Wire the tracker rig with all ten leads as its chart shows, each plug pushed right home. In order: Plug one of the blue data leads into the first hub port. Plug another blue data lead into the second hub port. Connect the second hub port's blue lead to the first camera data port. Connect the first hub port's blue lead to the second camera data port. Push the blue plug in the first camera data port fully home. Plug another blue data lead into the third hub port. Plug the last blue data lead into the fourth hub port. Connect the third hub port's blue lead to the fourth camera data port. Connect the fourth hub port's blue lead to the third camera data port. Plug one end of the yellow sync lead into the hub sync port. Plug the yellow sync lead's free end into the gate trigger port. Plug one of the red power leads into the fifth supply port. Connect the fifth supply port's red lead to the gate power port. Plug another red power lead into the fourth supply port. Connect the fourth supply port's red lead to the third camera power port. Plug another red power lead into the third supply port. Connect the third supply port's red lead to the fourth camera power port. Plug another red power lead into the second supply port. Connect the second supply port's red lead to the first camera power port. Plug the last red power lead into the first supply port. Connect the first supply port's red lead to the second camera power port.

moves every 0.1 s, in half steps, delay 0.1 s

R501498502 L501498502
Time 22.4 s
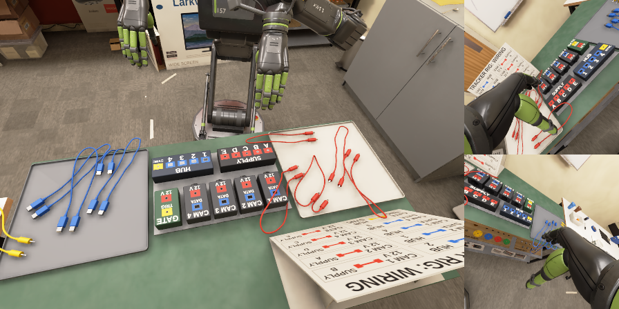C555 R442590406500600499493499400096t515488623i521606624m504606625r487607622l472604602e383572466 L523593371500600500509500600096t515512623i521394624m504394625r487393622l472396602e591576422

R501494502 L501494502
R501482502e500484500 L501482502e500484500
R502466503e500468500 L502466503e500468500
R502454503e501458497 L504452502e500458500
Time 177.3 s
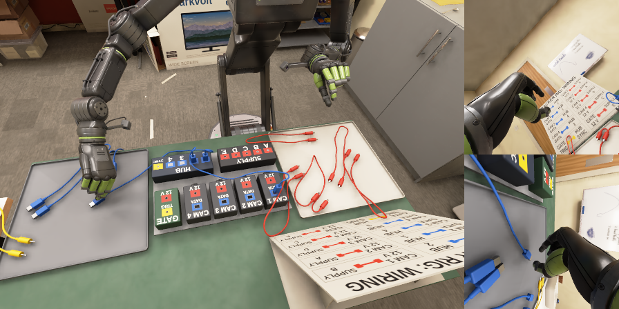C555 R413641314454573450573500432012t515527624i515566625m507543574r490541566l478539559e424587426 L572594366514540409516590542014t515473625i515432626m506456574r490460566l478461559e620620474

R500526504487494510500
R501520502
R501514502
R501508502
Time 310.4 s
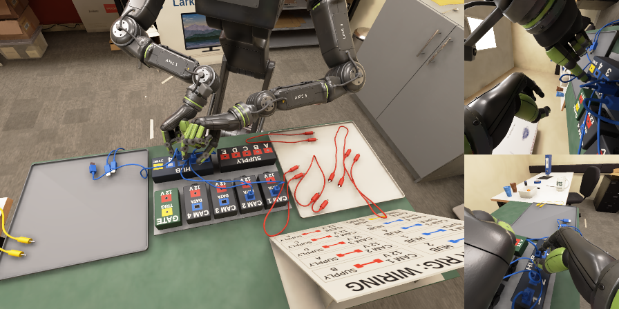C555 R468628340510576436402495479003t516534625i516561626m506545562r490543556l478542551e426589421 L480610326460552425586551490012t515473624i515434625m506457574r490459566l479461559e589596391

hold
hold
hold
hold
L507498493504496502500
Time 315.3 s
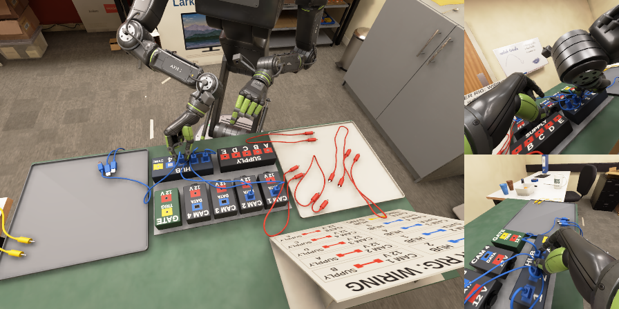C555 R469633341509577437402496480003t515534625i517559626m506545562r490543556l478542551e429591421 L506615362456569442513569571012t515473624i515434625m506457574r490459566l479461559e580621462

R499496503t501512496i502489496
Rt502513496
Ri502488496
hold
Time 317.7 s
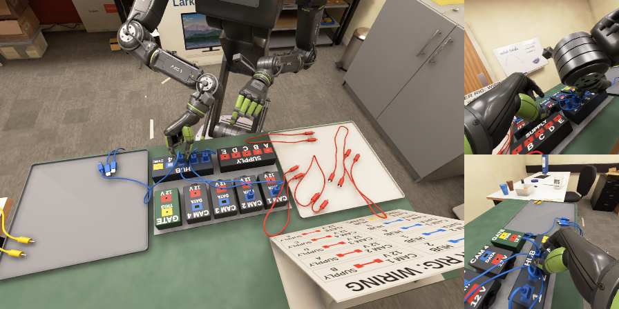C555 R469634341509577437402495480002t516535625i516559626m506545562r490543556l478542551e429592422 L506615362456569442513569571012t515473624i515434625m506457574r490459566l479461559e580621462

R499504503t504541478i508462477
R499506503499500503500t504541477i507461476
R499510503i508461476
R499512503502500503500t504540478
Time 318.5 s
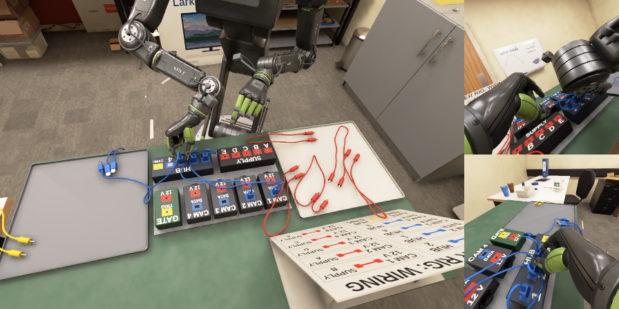C555 R469635341506577436402491480001t518536624i516560626m506545562r490543556l478542551e430592421 L507614363456568442513569571012t515473624i515434625m506457574r490459566l479461559e580621462

R498526504
R498528504505500504500
R496530505505502504500
R495530503505502504500
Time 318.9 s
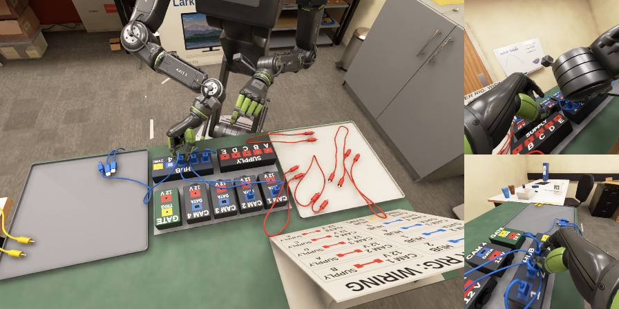C555 R469637342503577436403487480000t520538623i516561626m506545562r490543556l478542551e432592421 L507614363456568441513569571012t515473624i515434625m506457574r490459566l479461559e580621462

hold
R494528501
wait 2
R494524501t499533482i507460478m500500501r500500501
R496520500504502500500t497517493i504476490m500500504r500500503l500500502
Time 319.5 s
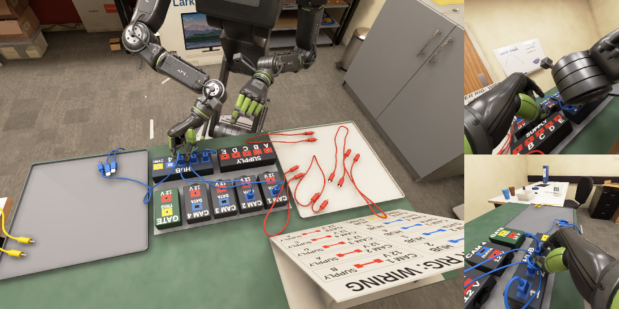C555 R469637342502577436403485480000t522539623i516562626m506545562r490543556l478542551e432593421 L507614363456568441513569571012t515473624i515434625m506457574r490459566l479461559e580621462

R497512502503500501500t494497500i500495498m500499509r500499505l501497505
R498504501502500499500t493490501i498503499m500500508r500498505l501497507
R501496497501500497500t489489501i493503498m500500506r500499504
R500494500501500497500t489488502i497503499m500500504l500500504
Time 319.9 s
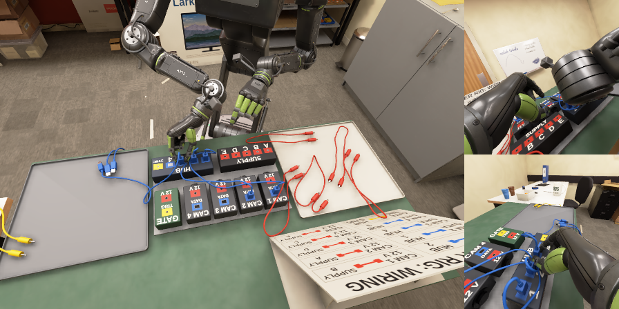C555 R469637342502577436403486480005t521535623i517564625m506544571r490541562l479539557e432593421 L506615362456569442513569571012t515473624i515434625m506457574r490459566l479461559e580621462

R500492500500498496500t489489502i497501500m500499503r500500502
R500494500501498494500t491489501i499500500r500500502
R500496500503498493500t492490501r500500502
R500496500503498493500i500499500
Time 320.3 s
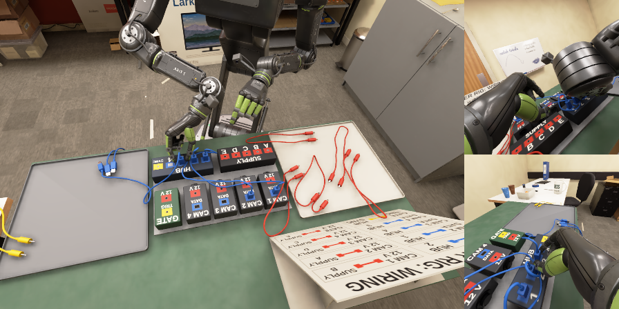C555 R468635341505577437403489479010t514529624i515566625m506543574r490542564l478539559e430592422 L506614362456569442513569571012t515473624i515434625m506457574r490459566l479461559e580621462

R500494500500498493500r500499501
R501492502499498491500r500499501e488494500
R500492500501498490500t498495501
R499490498502498492500t501496501r500499501
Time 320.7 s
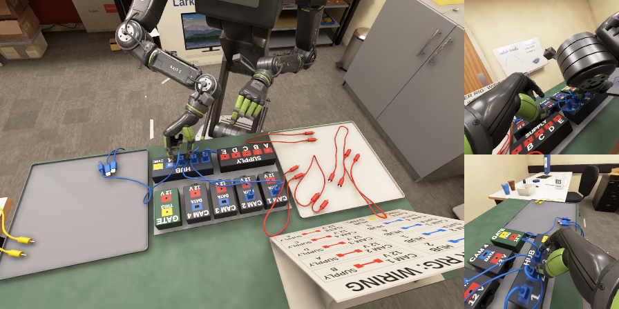C555 R468635341510577437403495478014t509526624i515565625m506543574r490541565l478539559e428592422 L506615362456569442513569571012t515473624i515434625m506457574r490459566l479461559e580621462

R500490500500498493500t503497501
R500492500500500496500t504498500
Rt505498500
Rt505499500
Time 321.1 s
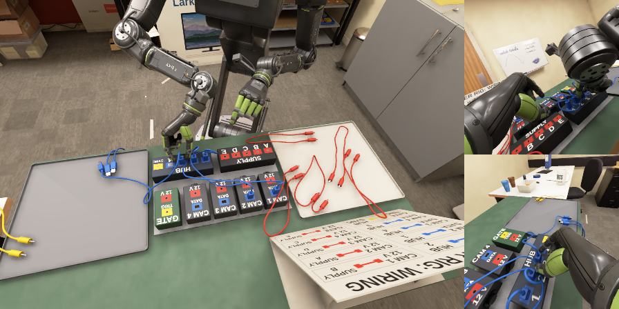C555 R468633341514577438403500477014t511526625i515565625m506543574r490540566l478539559e426591422 L506614362456569442513569571012t515473624i515434625m506457574r490459566l479461559e580621462

Rt505499501
Rt504500501
Ri500499500
Rt501506500i501495500
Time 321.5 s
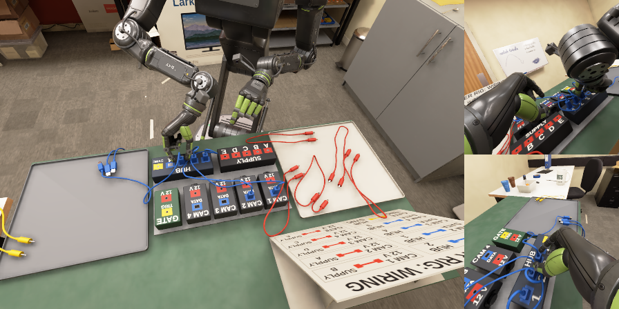C555 R468633341514577438403500477013t515527625i515565625m506543574r490540566l478539559e426591422 L506615362456569442513569571012t515473624i515434625m506457574r490459566l479461559e580621462

Rt500507499
Rt499507499i500495500
Rt499506500i500495500
Rt499501500i500499500
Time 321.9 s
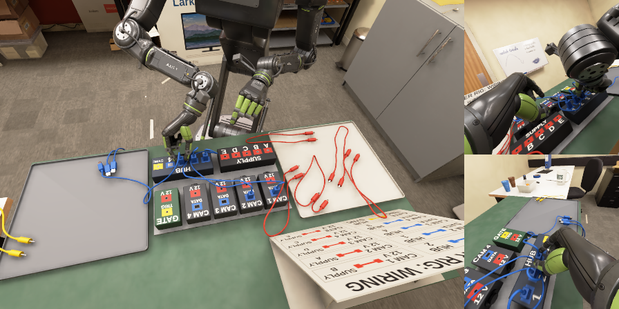C555 R468633340514577438403500477005t516532625i515561626m506543574r490540566l478539559e426591422 L507615362456569442513569571012t515473624i515434625m506457574r490459566l479461559e580621462

Rt501513496i502488496m500500498r500500498l501500499
Rt502524490i504477490m500500497r500500497l501500497
Rt504531486i506471485m500500497
Rt503530486m500500497r500500497
Rt503531486i505471485m500500497r500500497l501500498
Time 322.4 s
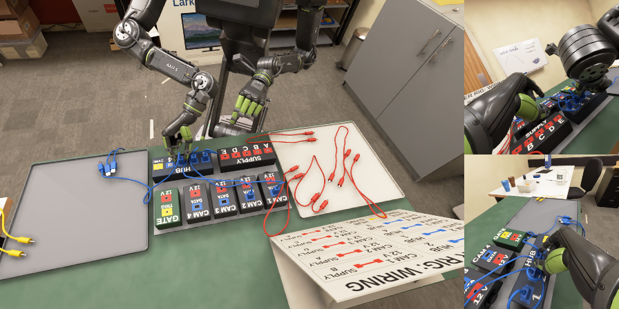C555 R468634341514577438403500477002t516534624i516558625m506544571r490540563l479539557e426591422 L507615362456569442513569571012t515473624i515434625m506457574r490459566l479461559e580621462

R499498503m500500497l501501498
Rm500500497r500500497l500501498
Rm500500497l500500498
Rt505540478i508463477m500500497r500501497l500500498
R499500503t506543476i509461475m500500497l500501498
R500504504501500502500i509460475m500500497r500501498l500501498
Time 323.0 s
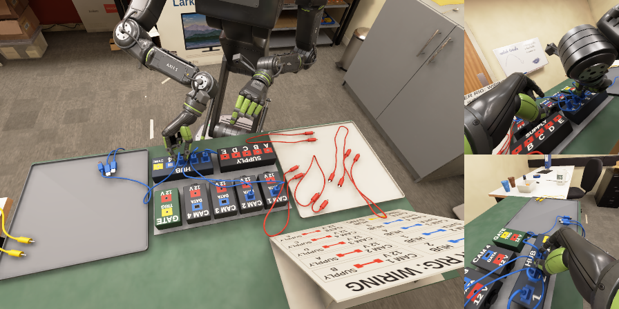C555 R468633340514577438403500477002t516534624i516558625m507544566r490540559l479540554e427591422 L506615362456569442513569571012t515473624i515434625m506457574r490459566l479461559e580621462

R500508504500500504500i509460474r500501498
R499512506501500506500
R499516506503500508500m500501499r499501499l500501499
R499520506504500507500
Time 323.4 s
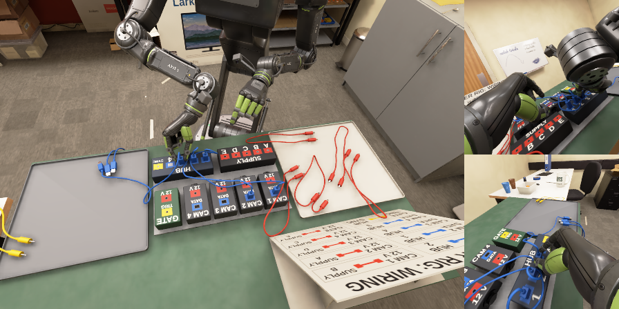C555 R468634341511577438403496477002t517535624i516558625m507544564r490541556l478541552e428591422 L507614362456568442513569571012t515473624i515434625m506457574r490459566l479461559e580621462

R499524506504500507500
R499528506504500507500t503541476r500502499
R498532508504500507500
R497532507
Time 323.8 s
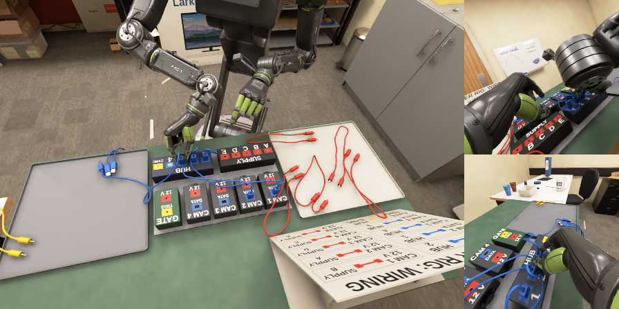C555 R469635341508578437403491477001t519537623i516560625m507545563r490543556l478542551e429592421 L507614363456568441513569571012t515473624i515434625m506457574r490459566l479461559e580621462

R494532506507502503500
hold
hold
R495524503504500500500
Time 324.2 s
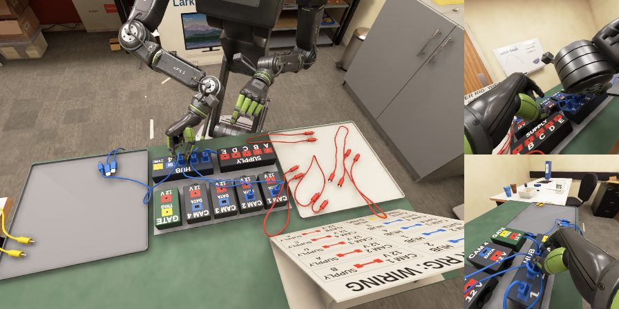C555 R469635341506578437403489477000t522538622i516561626m507545563r490543555l478542551e430592421 L507614363456568441513569571012t515473624i515434625m506457574r490459566l479461559e580621462

R497508502503500501500
R499494503500500500500e497492495
R499492503e497492495
Rt501538478i510456473
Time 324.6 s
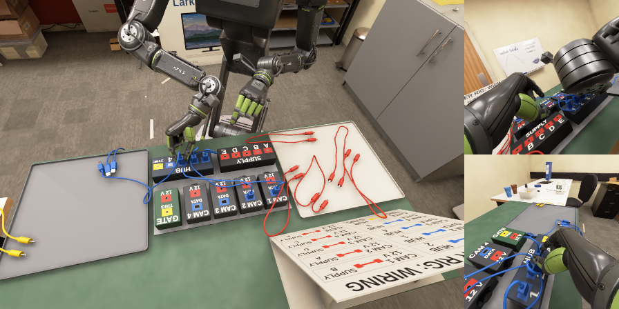C555 R469635341506578437403488477000t520538622i515562626m507545563r490543555l478542551e429591421 L507615362456569442513569571012t515473624i515434625m506457574r490459566l479461559e580621462

R498494504
hold
Rt501530485i507465482
R498498504t500511496i502487496
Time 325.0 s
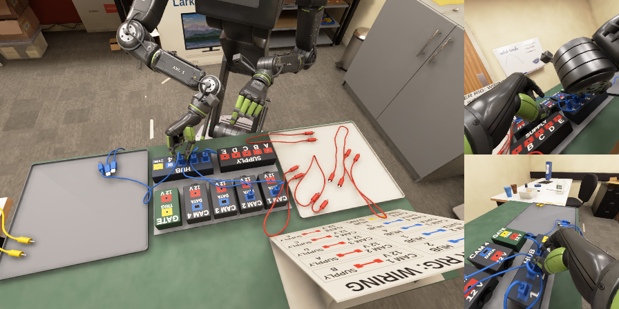C555 R469635341506578437403489477000t520538623i515562626m507545563r490543555l478542551e429591421 L507615362456569442513569571012t515473624i515434625m506457574r490459566l479461559e580621462

R498502504t500499500i500501500
R497500507t500497500i500504500
R496496512t499496500i499505500
R492486521t496493500i500505499m500498503r500498504l500498504
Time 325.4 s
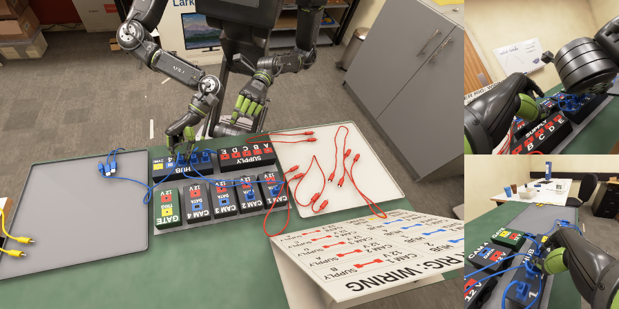C555 R469635342506578437403489477005t521535623i515564626m507545563r490543555l478542551e429591421 L507615362456569442513569571012t515473624i515434625m506457574r490459566l479461559e580621462

R492476529t494492501i500502500m500497505l500499503
R493466530t495495501m500500506r500498507l501498506
R492454529i500499500m500500506l500500503
R492440526m499501505r500500502l500500503e476480499
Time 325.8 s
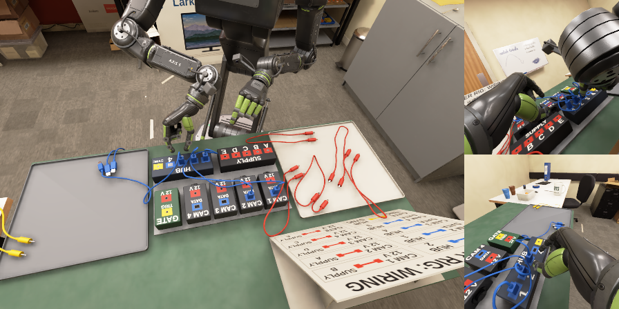C555 R467629348506578437403489477013t516527624i515567626m507543568r490541561l478540556e425591423 L506615362456569442513569571012t515473624i515434625m506457574r490459566l479461559e580621462

R494436520i500499500m499500505r500500502l500500502e480474494
R497448514m500500502r500500502
R496466509m500500502
R498484508r500500502l501500501
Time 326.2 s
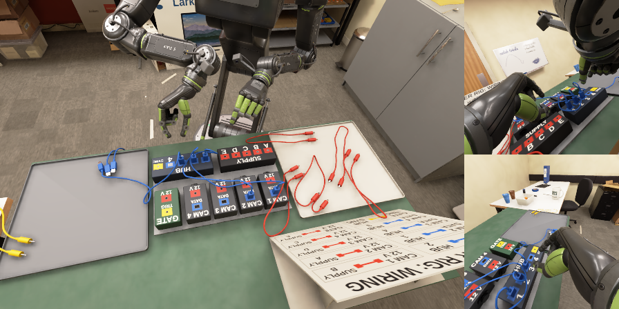C555 R465618352506578437403489477013t515527624i515567626m506543573r490541564l478540558e420586423 L506615362456569442513569571012t515473624i515434625m506457574r490459566l479461559e580621462

hold
Rl501499501
R500498500
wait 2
B499498505
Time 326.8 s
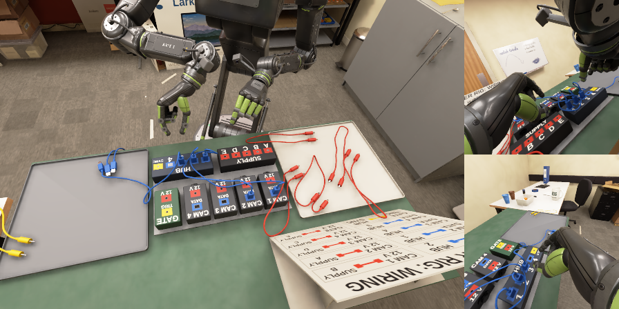C555 R465617352506578437403489477013t515527624i515567626m506543574r490541566l479539559e420586423 L506615362456569442513569571012t515473624i515434625m506457574r490459566l479461559e580621462

B495491518
B491482535
B487475550
B485471558
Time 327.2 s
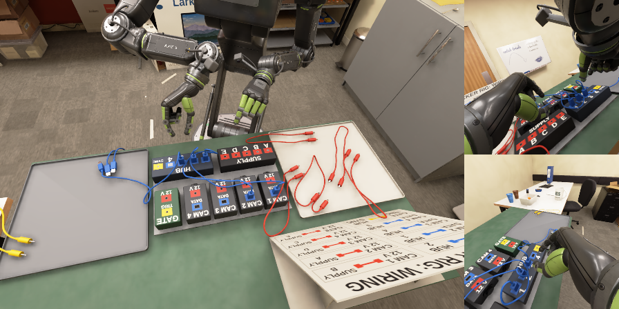C555 R471617353510578438405489470013t515527624i515567626m506543574r490541566l479539559e419586419 L511615366461569439508569572012t515473624i515434625m506457574r490459566l479461559e575621474

B485470559
B487473552
B490480540
B495489523
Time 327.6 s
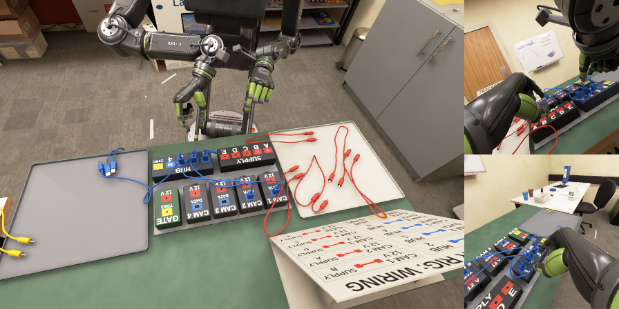C555 R480616358521577440412489455013t515527624i515567626m506543574r490541566l479539559e420586414 L518614377472568433496569572012t515473624i515434625m506457574r490459566l479461559e565621492

hold
hold
hold
hold
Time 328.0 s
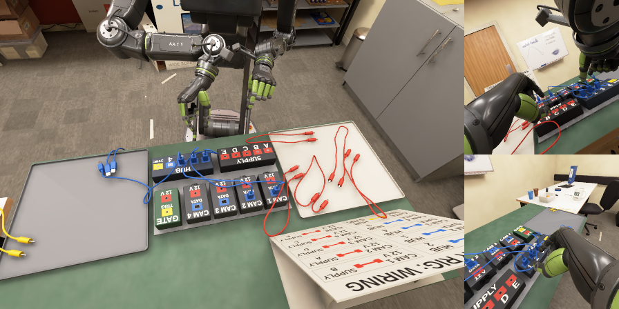C555 R482617358522578441413489452013t515527624i515567626m506543574r490541566l479539559e420586414 L519615378473569432494569572012t515473624i515434625m506457574r490459566l479461559e564621494

hold
R493498485503496501500
R493500462504492502500
R489502434507484503500
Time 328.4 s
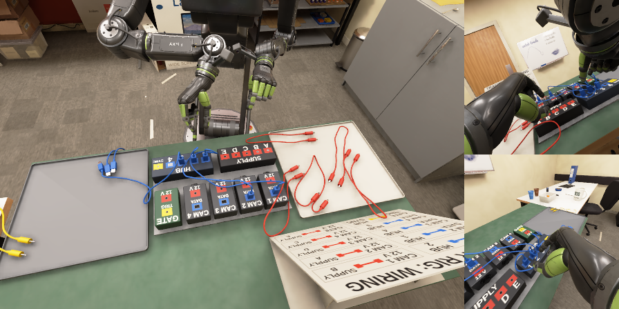C555 R482617356523578442413489451013t515527624i515567626m506543574r490541566l479539559e419586413 L519614378473569432494569572012t515473624i515434625m506457574r490459566l479461559e564621494

R482502414510478505500e483466487
R473502415511476507500e480462487
R469502427512472509500e476466491
R463504448512470512500e467470499
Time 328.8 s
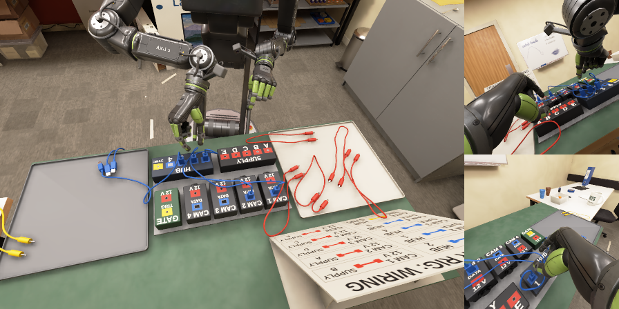C555 R479618340527583451422489439013t515527624i515567626m506543574r490541566l479539559e416579411 L519615378473569432494569572012t515473624i515434625m506457574r490459566l479461559e564621494

R456504464512468512500e463472504
R453506470512468512500e460474508
R454504472512468512500e469472503
R457504477511468514500
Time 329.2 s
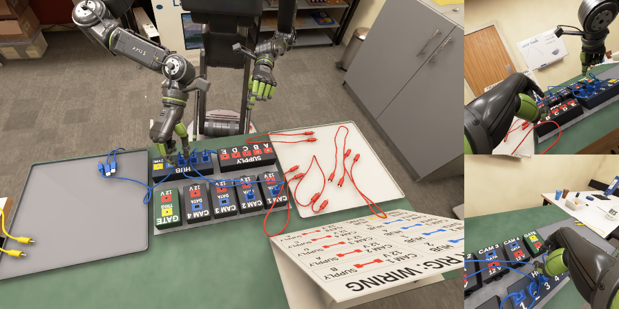C555 R470620330528590466439489421013t515527624i515567626m506543574r490541566l479539559e409573411 L519614378473569432494569572012t515473624i515434625m506457574r490459566l479461559e564621494

R461502482508466514500
R465504489507466512500
R470502497505466511500
R473500502505466511500
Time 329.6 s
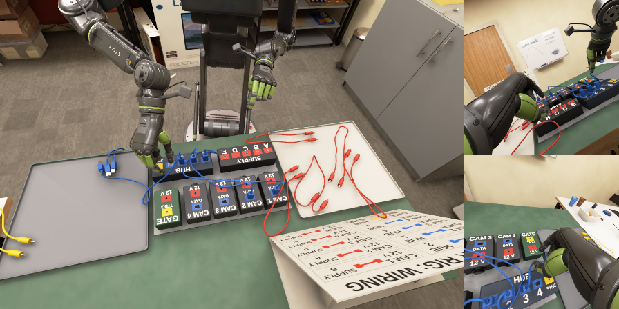C555 R461622326525595480462491408013t515527624i515567626m506543574r490541566l479539559e403568412 L519615378473569432494569572012t515473624i515434625m506457574r490459566l479461559e564621494

R474502504505466511500
R476502503502464511500
R473500502500464512500e483478503
R474502504501466513500
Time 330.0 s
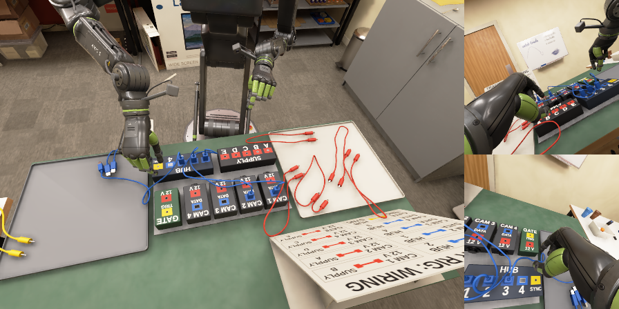C555 R455623327520597490492491401013t515527624i515567626m506543574r490541566l479539559e398563415 L519615378473569432494569572012t515473624i515434625m506457574r490459566l479461559e564621494

R475502506500466512500
R477502505500466512500
R475502506500466512500
R475500506498464513500
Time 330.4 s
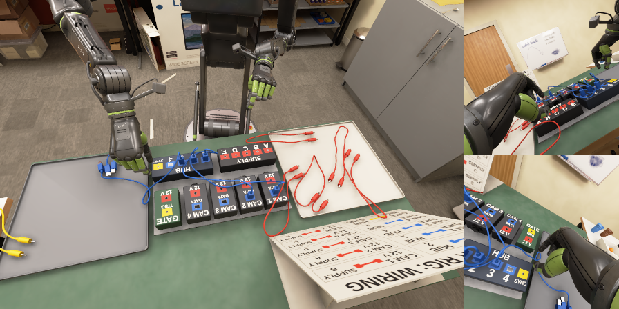C555 R449624327513599495519493402013t515527624i515567626m506543574r490541566l479539559e395561416 L519615378473569432494569572012t515473624i515434625m506457574r490459566l479461559e564621494

R475502506497464514500
R477502505496466512500
R475504506496466512500
R475504506496464512500
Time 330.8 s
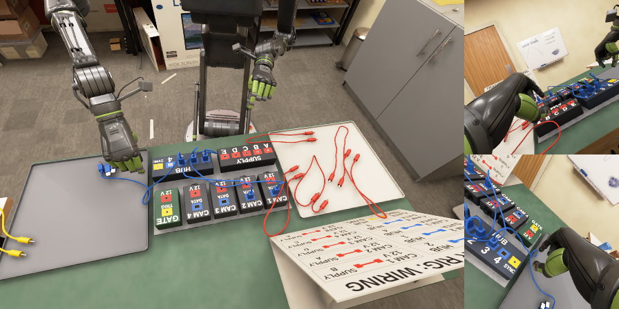C555 R443625328505600495544493411013t515527624i515567626m506543574r490541566l479539559e394561417 L519615378473569432494569572012t515473624i515434625m506457574r490459566l479461559e564621494

R474502507495464510500
R475502506493466511500
R476504508493466511500
R476502508492464510500
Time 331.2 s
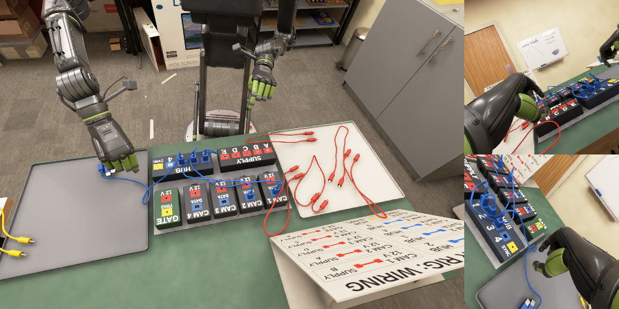C555 R437626329498600491566495425013t515527624i515567626m506543574r490541566l479539559e393564418 L519615378473569432494569572012t515473624i515434625m506457574r490459566l479461559e564621494

R475502509492466510500
R475502509492466510500
R475504509491466508500e499506503
R474504511489466509500
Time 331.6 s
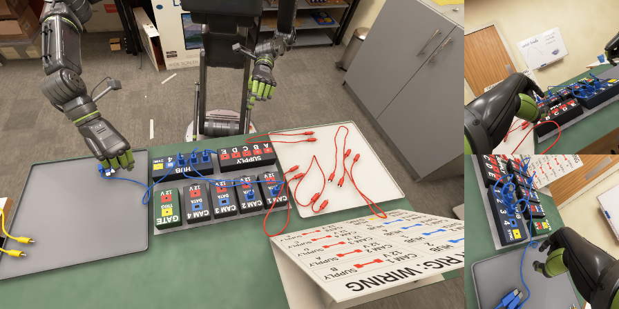C555 R432627330495599485582496443013t515527624i515567626m506543574r490541566l479539559e392566419 L519615378473569432494569572012t515473624i515434625m506457574r490459566l479461559e564621494

R471502518489464509500
R470504523490464506500
R469504526490466506500
R470502528487466506500
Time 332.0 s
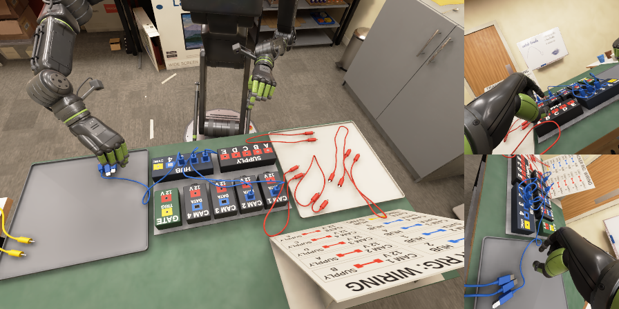C555 R425629333495597476594497467013t515527624i515567626m506543574r490541566l479539559e390568421 L519615378473569432494569572012t515473624i515434625m506457574r490459566l479461559e564621494

R468502529487464506500
R468504529488464503500
R468504529489466502500
R470504528488466503500
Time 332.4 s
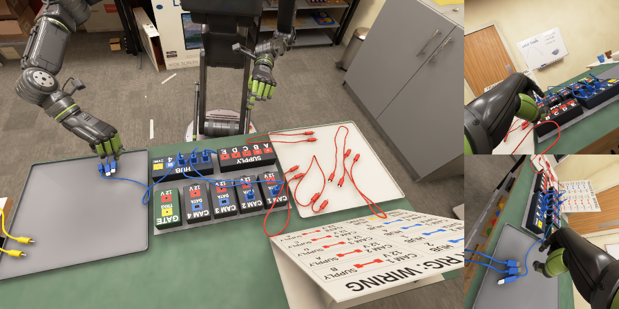C555 R418630338499594466600498493013t515527624i515567626m506543574r490541566l479539559e387570426 L519615378473569432494569572012t515473624i515434625m506457574r490459566l479461559e564621494

R472504527488468503500
R478502521491476501500
R485498514494484499500
Re499494498
